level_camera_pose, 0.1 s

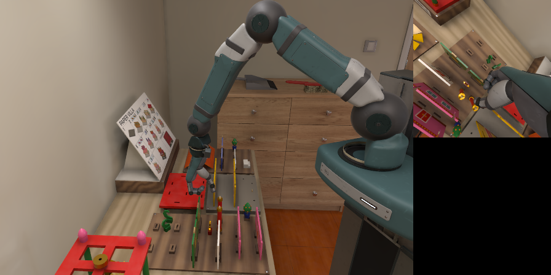R 7 585 845, 60 80 -4, -80 60 5, 10, tips 15 39 124, 22 63 94, 5 66 99. Base. Camera 745, 0 42 91, 100 1 0
R502646461560580496420560505010t500500500i500500500m500500500 B500500500

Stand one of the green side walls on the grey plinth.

R497647449560580496420560505010
